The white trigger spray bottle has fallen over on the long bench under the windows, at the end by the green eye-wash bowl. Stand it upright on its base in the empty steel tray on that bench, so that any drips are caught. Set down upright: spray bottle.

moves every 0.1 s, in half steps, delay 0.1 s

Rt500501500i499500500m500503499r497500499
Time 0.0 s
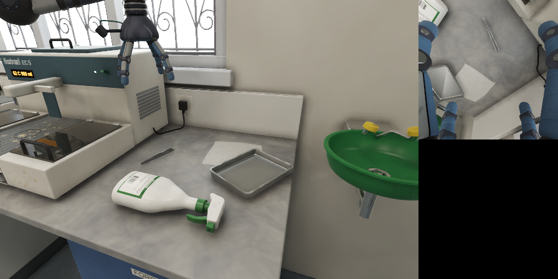C525 R453528425500600500536500593150t500414647i586500647m500586647r414500647e394484400

Rt500503500i495500501m500515492r485500492
Rt500511503i482500505m500515492r485500492
Rt500512504i482500505m500514492r486500492
Rt500513503i484500503m500509494r491500494
Ri490500501
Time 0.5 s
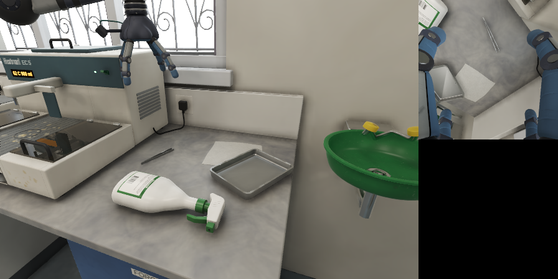C525 R453528425500600500536500593150t500427650i568500651m500602638r398500638e394484400

Rt500505500i493500500
Rt500505500i493500500
Rt500505500i493500500
Rt500505500i494500499
Rt500505500i495500499
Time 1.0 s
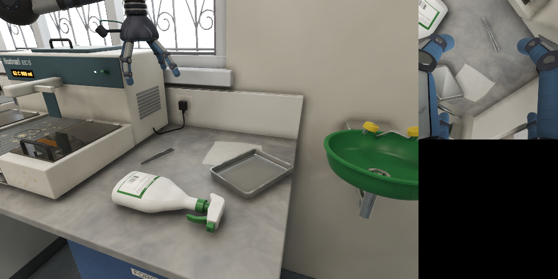C525 R453528425500600500536500593150t500435650i558500651m500604636r396500636e394484400

Rt500505499i495500498
Rt500505499i495500498
Rt500505499i495500498
Rt500505499i494500498 B500501497
Rt500506499i494500498 B498504489
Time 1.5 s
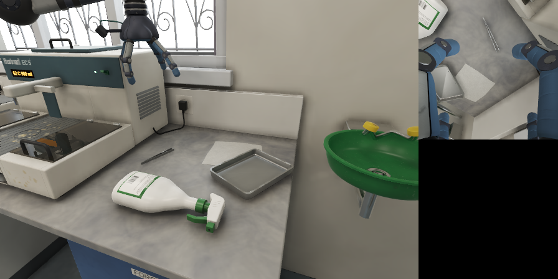C525 R453528425500600500537500593145t500443649i550500648m500604636r396500636e394484400

Rt500506498 B496508477
Rt500506498 B495512466
Rt500505498 B494516456
Rt500506498 B493519447
Rt500505498 B492522439
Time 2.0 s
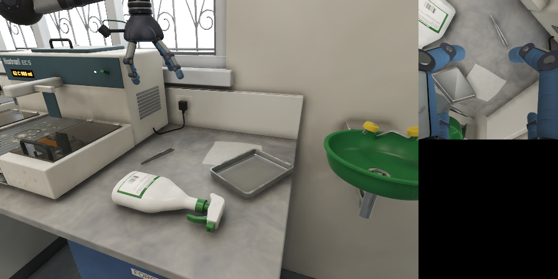C525 R459528416500600500550500587136t500452646i546500647m500605636r396500636e397484399

Rt500503499 B491524433
B491526429
Rt500499500 B490527426
B490528424
B490528424
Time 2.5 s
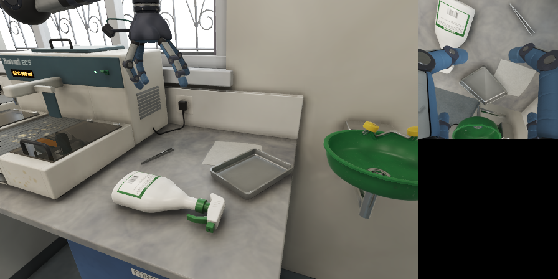C525 R467528396500600500572500570134t500455645i546500647m500605636r396500636e403484397

B491527426
B491525430
B492523436
B493520443
B493518451
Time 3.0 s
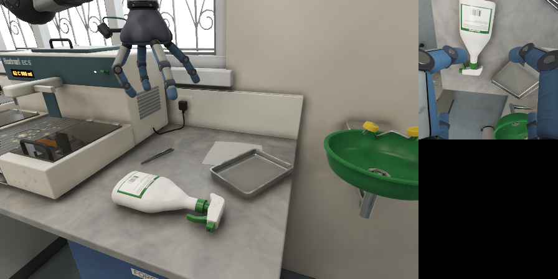C525 R470528375500600500587500549134t500454645i546500647m500605636r395500636e408484393

B494514460
B496510470
B497507481
B499503492
hold
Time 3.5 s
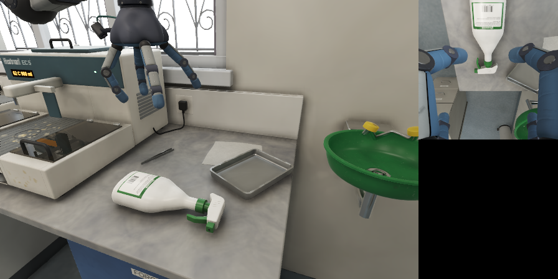C525 R469528368500600500592500540134t500454645i546500647m500605636r395500636e409484391

hold
hold
hold
R500500500499512494500
R500502500495528487500
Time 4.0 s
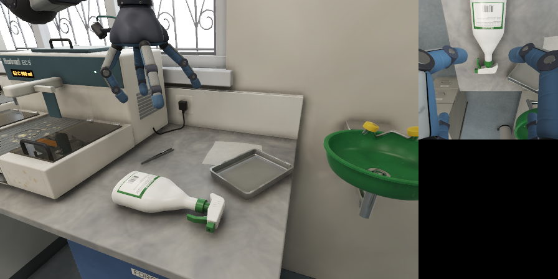C525 R469528367502600500593498536134t500454645i546500647m500605636r395500636e408485392

R499502498494540480500
R501502497497548477500
R501504497498550476500
R501504497501550477500
R499502498504552478500
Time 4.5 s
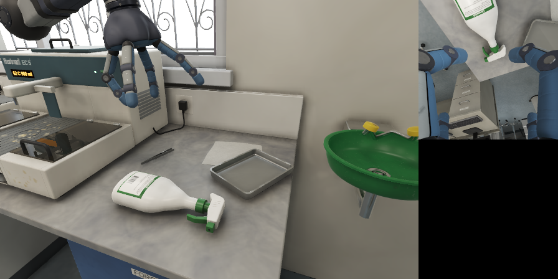C525 R470529366521597492597479493134t500454645i546500647m500605636r395500636e400493395

R502502499506552477500
R502504499508552477500
R501504497511550478500
R503502496514550479500
R503502496515552481500
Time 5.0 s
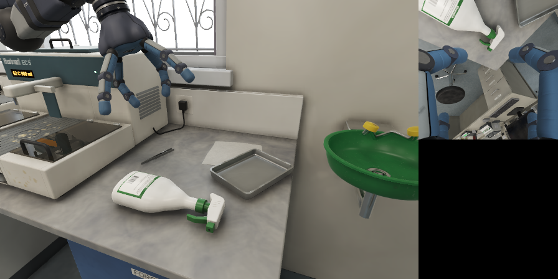C525 R471529366535593486575463446134t500454645i546500647m500605636r395500636e392499398

R504502498515552481500
R501504497517550482500
R501504497520550482500
R504504498521550484500
R504502498522550486500
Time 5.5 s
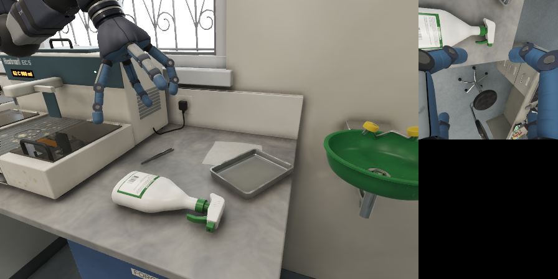C525 R472530365543589482533467412134t500454645i546500647m500605636r395500636e388501399

R503502496523550488500
R503502496524550489500
R504502498524550489500
R504502498525550491500
R503502496526550493500
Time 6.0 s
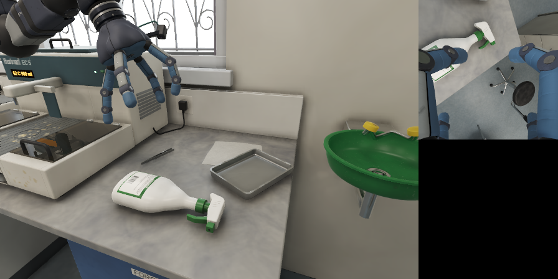C525 R472531364543588482483488402134t500454645i546500647m500605636r395500636e388501399

R504502495526550493500
R504502498524550494500
R504502498525550496500
R503502496526550497500
R505502497524550498500
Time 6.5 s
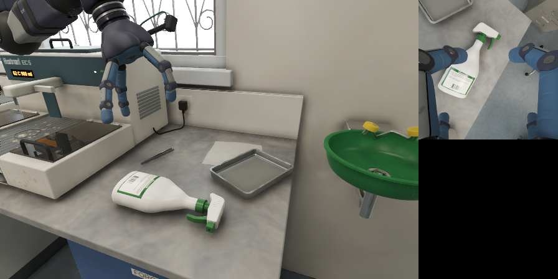C525 R473531363539591484439512422134t500454645i546500647m500605636r395500636e392499398

R504502495523550501500
R503500496521546500500
R504500498516538500500
R502502499513528502500
R502500499510520501500
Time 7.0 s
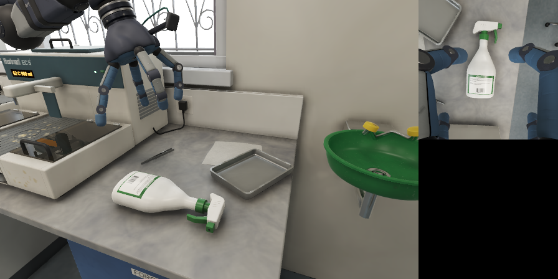C525 R474532362532594486414523455134t500454645i546500647m500605636r395500636e396496396

hold
R500500500
R502500499500500500500
hold
R500500500
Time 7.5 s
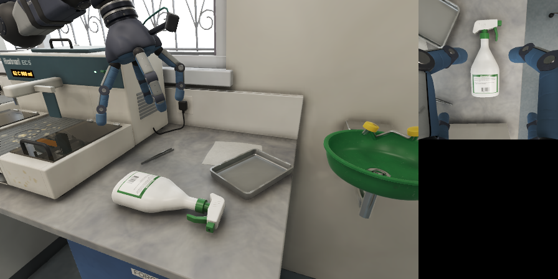C525 R474532362531594487412524459134t500454645i546500647m500605636r395500636e397496395

R500506500e500508500
R500518500e500518500
R498530501e500530500
R500540500e498538501
R500550500e498542501
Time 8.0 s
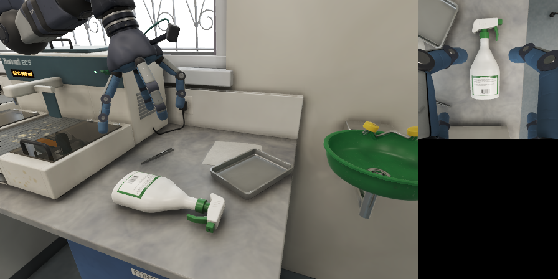C525 R474538362531594487412524459134t500454645i546500647m500605636r395500636e396502396

R500548500e498542501
R498542501e498542501
R500540500e500540500
R500540500e500540500
R500540500e500540500
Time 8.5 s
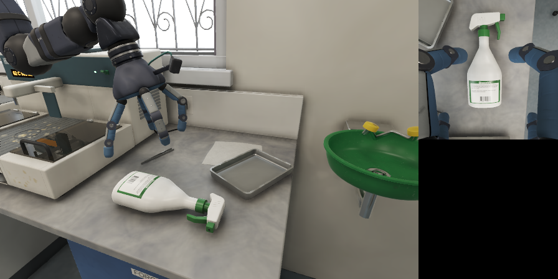C525 R474551362531594487412524459134t500454645i546500647m500605636r395500636e396513396

R500540500e500540500
R500538500e500540500
R500540500e500540500
R500538500e500540500
R500538500e500540500
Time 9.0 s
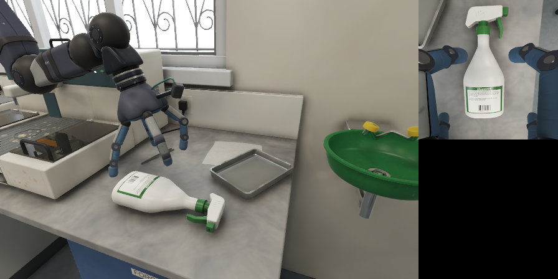C525 R474562362531594487412524459134t500454645i546500647m500605636r395500636e396524396

R500538500e500540500
R500536500e500540500
R500528500e504538498
R500516500e502524499
hold
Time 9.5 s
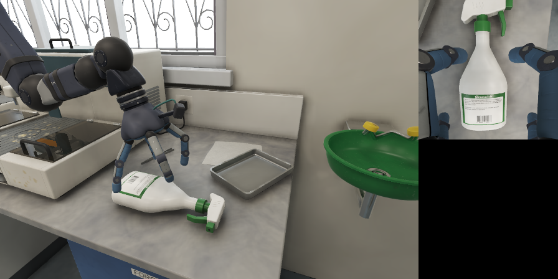C525 R474570363531594487412524459134t500454645i546500647m500605636r395500636e396534395

hold
hold
hold
hold
R505524502502500508500
R513546502506500515500
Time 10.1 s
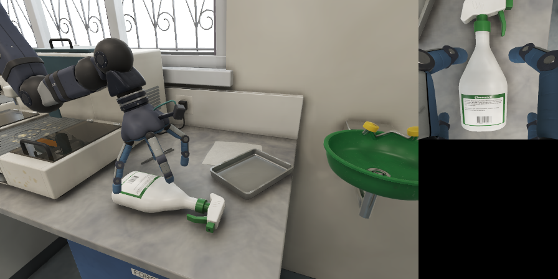C525 R474572363529595487411522459134t500454645i546500647m500605636r395500636e397533395

R518550504509500520500
R516550505512498526500
R513550502512498526500
R505552502511500524500
R491544505509500520500
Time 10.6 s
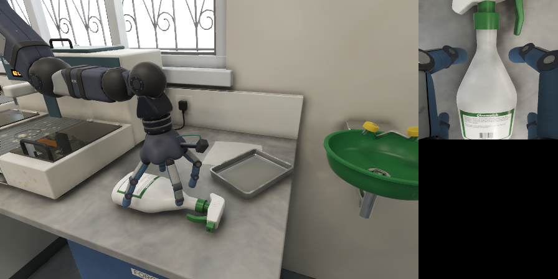C525 R477587364507600497409505460134t500454645i546500647m500605636r395500636e411520391

R481528508507500517500
R477518508506500515500
R481510508505500513500
R489504506
R495502503t500503499
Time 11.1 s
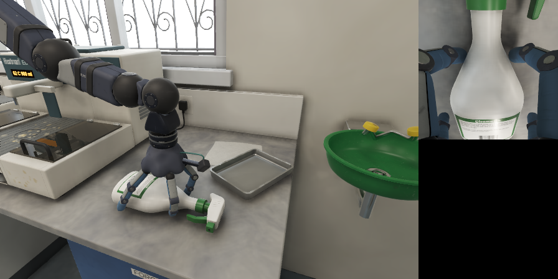C525 R473591366494600502409496460135t500454645i546500647m500605636r395500636e416514389

hold
hold
hold
Rt500482502i508500500m500479511r521500511
Rt500477502m500476511r524500511
Rm500475509r525500509
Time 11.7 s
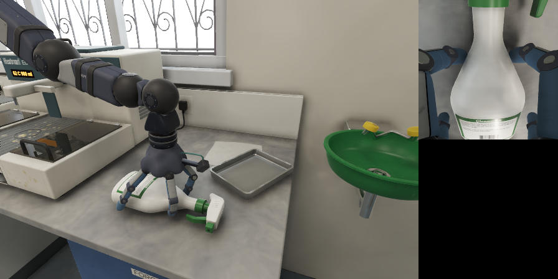C525 R472592366494600502409496460133t500447646i548500647m500597641r403500641e416514389

R502498499t500489500m500482503r518500503
R501490497t500493500m500487501r501500501e507496508
R503478496t500502501i491500499m499491503r509501503e511494517
R503464501t500515501i474500495m498476505r526503505e525478521
R501456502t500529499i461500488m497460502r546503503
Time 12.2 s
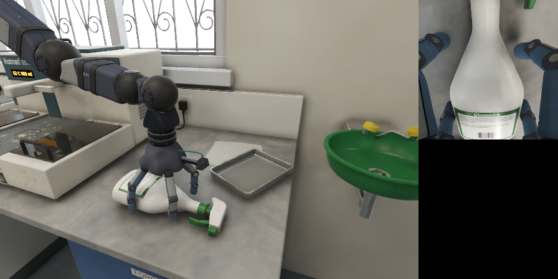C525 R472589365495600502408496460128t500431647i550500647m503576647r419497647e417513392

R503454501t500527497i465500487m497455500r548503500
R499456503t500520496i475500490m496462495r542504496
R496470502t500512497i500500502m496475493r526503493
Rt500500501i527500511m499503498r497501498
Rt500493502i532500511m499513501r487500500
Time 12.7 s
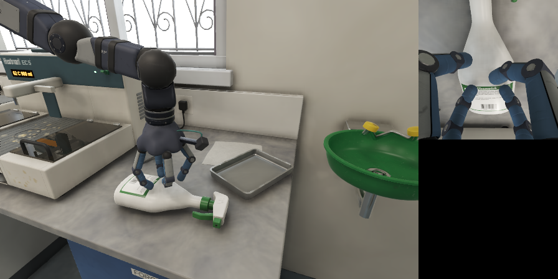C525 R473578366495600502409496460049t500464644i515500637m500529645r471500645e424504394

Rt500488502i528500507m500518502r483500502
Rt500488501i519500502m500515501r485500501
Rt500489500i513500500m500512500r488500500
Rt500493500i509500500m500508500
Ri505500500
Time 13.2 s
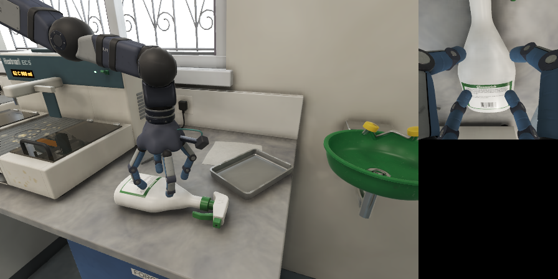C525 R472578366494600502409496460085t500449646i550500646m500550647r450500647e424503394

Rr498500500
Rt500504500i492500500m500515499r486500499
Rm500515499r485500499
Rm500516499r485500499
Rm500515497r485500497
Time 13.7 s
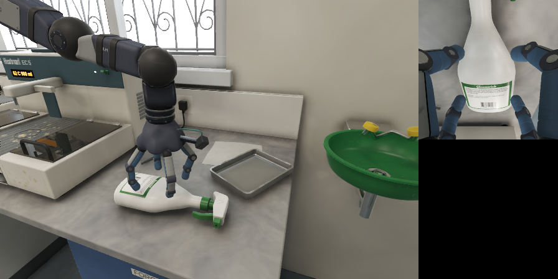C525 R472578366494600502409496460099t500450646i546500646m500566646r434500646e424503394

Rm500515497r485500497
Rm500514497r486500497
Rm500510498r490500498
Rm500508498r492500498
Rm500507498r494500499
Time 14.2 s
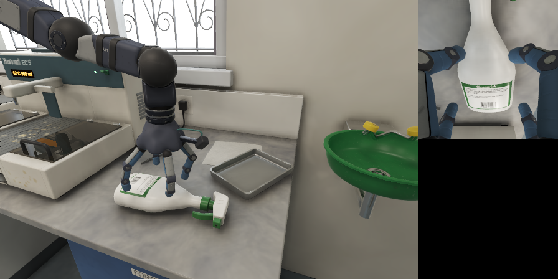C525 R472578366494600502409496460117t500451646i545500646m500584643r417500642e424503394

Rm500506499r495500499
Rm500505499r495500499
Rm500504499r495500499
Rm500505499
R500502500r496500499
R504510500m500504499r496500499
R511516499499498498500m500505498r496500499
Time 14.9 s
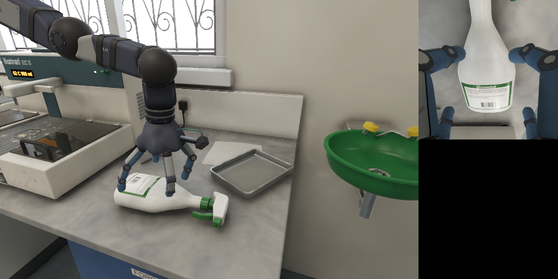C525 R473579366494600502409496460127t500451646i545500646m500594640r408500641e424504394

R516520496497494495500t500501500r496500499
R520522496498494492500m500505498r496500499
R520520496498494492500m500504499r496500499
R518520495497496490500t500501500m500504499r496500498
R514524497496496488500m500504498r495500498
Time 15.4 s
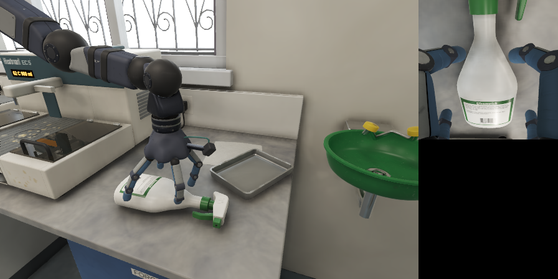C525 R478584365499600499410499455133t500452646i545500646m500601638r401500639e419511392

R506528499497498490500m500503498r495500498
R501528502501500493500r496500498
R491522505502500499500t500501500r498500499
R480512506505500509500
R481504508506498515500t500501499
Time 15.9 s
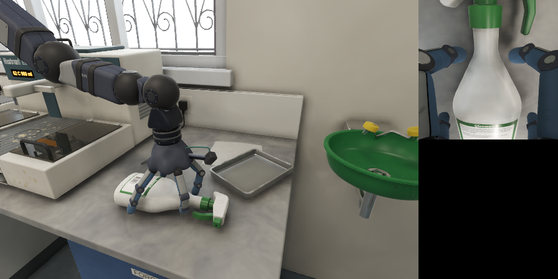C525 R478591365502600499411502454135t500453646i545500646m500604636r396500636e415515390

R485504501505500513500t500501499
R488506504505500509500
Rt500501500
R498500501t500504498
R498500501
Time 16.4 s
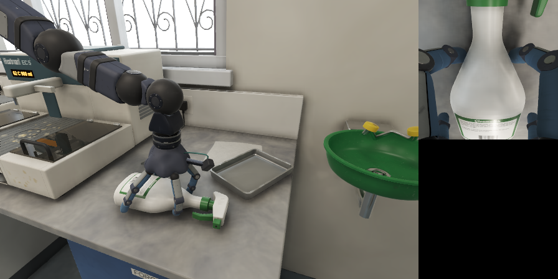C525 R474592366494600502411496454134t500454645i545500647m500605636r395500636e419509388

Rt500504498
Rt500506497i499499500
Rt500476503i500499500m500477511r522500511
Rm500474511r526500511
Rm500473509r527500509
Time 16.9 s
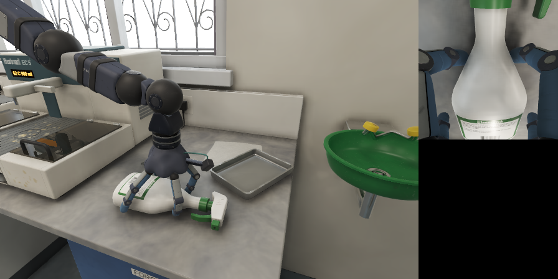C525 R474592366494600502411496454133t500447646i546500647m500596641r404500641e419509388

Rt500491500m500482503r518500503
Rt500495499i499500500m500496501r504500501
Rt500508501i484500497m499483505r517501505
Rt500522500i469500490m498466504r534502505
Rt500531498i460500484m498451501r549502502
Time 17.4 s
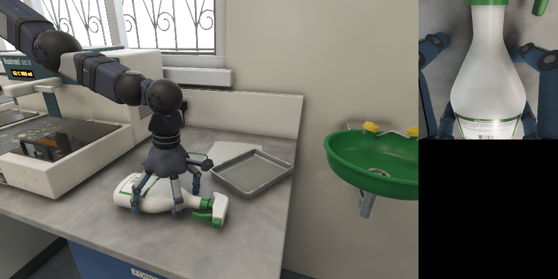C525 R474592366494600502411496454127t500434647i543499646m502577647r420498647e418510388

hold
Rt500513498r549506501
Rm490467499r548509501
Ri467500485
Ri467499485m489467498r547510501
hold
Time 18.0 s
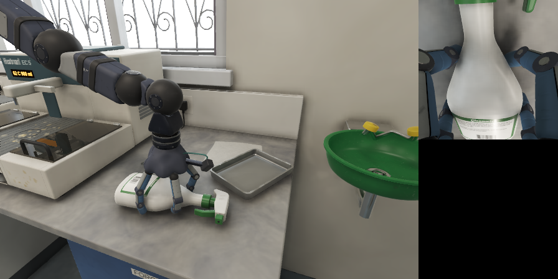C525 R474592366494600503411496454099t500450647i538499645m508564649r422492647e419509388

Rm488467498
Ri467498485
Rr547511501
Rm487467498
Ri467497485
R504498498m486467498r547512501
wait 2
Ri467496485m485467498
Rr547513501
R504494500
R504484500m484468498
R504470498i467495485r546514501
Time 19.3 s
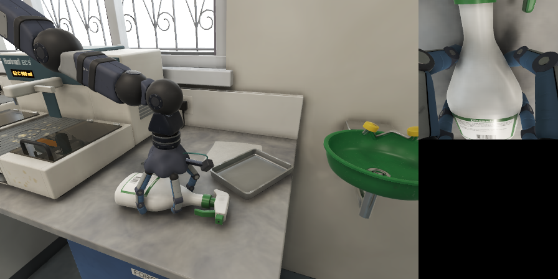C525 R474592366494600503411496454099t500450647i537499645m507564649r422492647e418510388

R502456499m483468498
R502440499
R500442500m482468498
R502454499i468494485r546515501
R502476499
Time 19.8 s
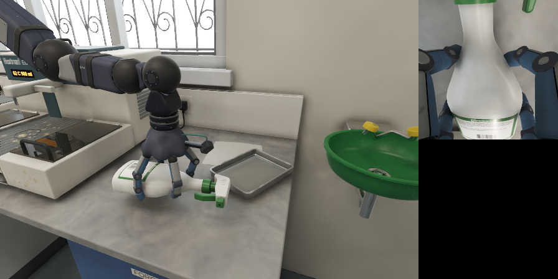C525 R474579366495600502411496454099t500449647i537498645m507564649r422492647e415514389

R502488499m481468498
R500494500
hold
R503494501500500500500i468493486r546516501
R506486503496500493500m480468498
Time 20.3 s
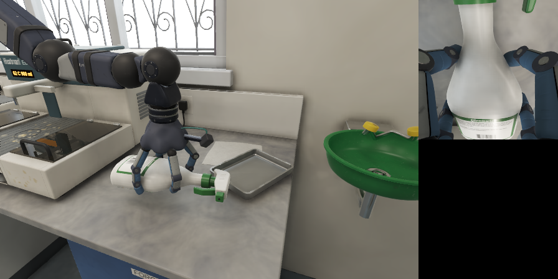C525 R474578366495600502411496454099t500449647i537498645m507564649r422492647e415514389

R513476507494500485500
R520468512492498477500
R527464517491496471500m480468497r546517501
R529466521490496469500i469492486m479468497
R535466522489496467500
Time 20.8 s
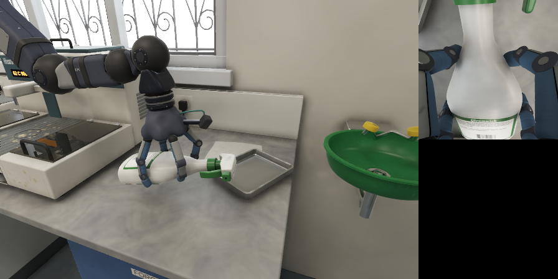C525 R480571369516599495413511452099t500450647i537498645m507565650r422493647e408525395

R538466525489496467500
R539468527492494468500r546518501
R542472527492494468500i469491486m479468497
R546474525492496468500
R546476527494494467500m478468497
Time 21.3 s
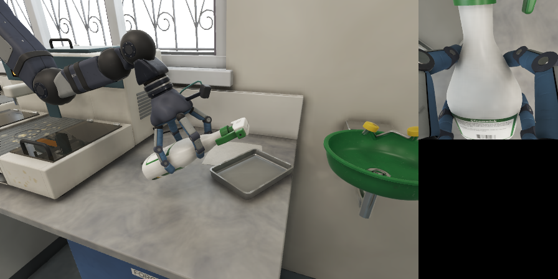C525 R492564376547588487423533446099t500450647i537498645m506565650r421493647e401532401

R548476531493494465500i470491486
R548478533494494467500r547518501
R548482531495494466500i470490487r547519501
R547484529495494466500i471490487
R545486528495496466500m478468497
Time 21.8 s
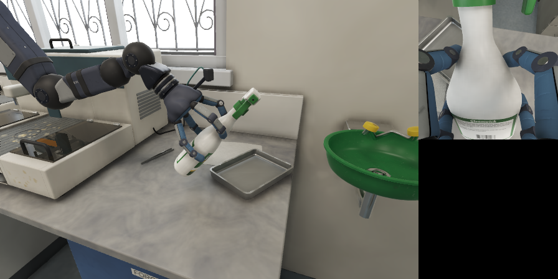C525 R506558383573567485440552440099t500450647i536498645m506565650r421493647e397536406

R546486527497496465500
R546488525497494465500
R545488524497494465500
R543492525499496464500i473489488m477468497
R537494523499496464500
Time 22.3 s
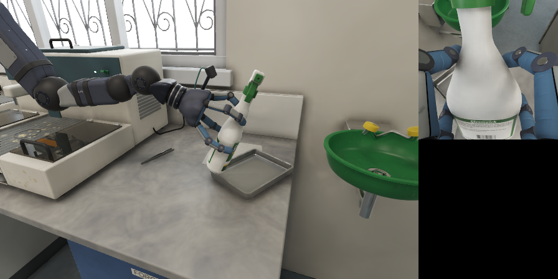C525 R519555391591539487462566435099t500450647i535498645m505565650r420494647e396537409

R533494519497496465500
R528496514499498469500
R524496510499498473500
R515498508499498480500i474489488m477468496r548518501
R509496504500498487500
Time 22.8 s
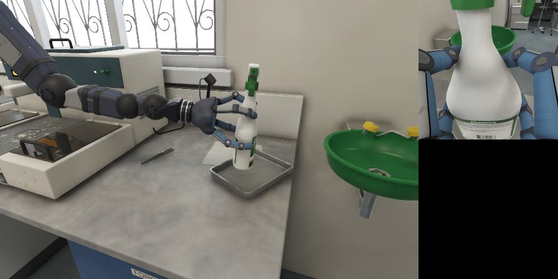C525 R526555395599511489485573433099t500450647i535498645m505565650r419494646e399535409

R505496502t500511499i475490489
hold
hold
R503496501t500510499i476490490
R503500501i477490490
R504512498501500502500
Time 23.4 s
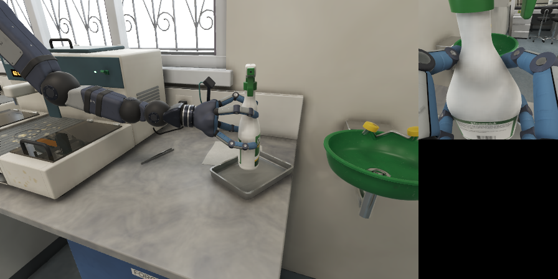C525 R527555396599507490488573433099t500451647i534497645m504566649r418495646e400534409

R504524498502500504500r549516502
R504530498
R502532499502500504500i477491490m479467497
R502528499
R504520498
